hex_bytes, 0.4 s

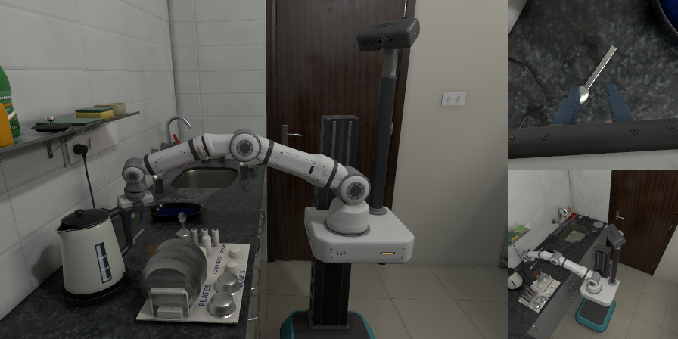R -440 512 1055, -18 96 23, 81 1 59, 36. Base. Camera 1419, 0 29 96, 100 2 0

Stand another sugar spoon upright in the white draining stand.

8297CF80D7F388D7EDAD1800800800
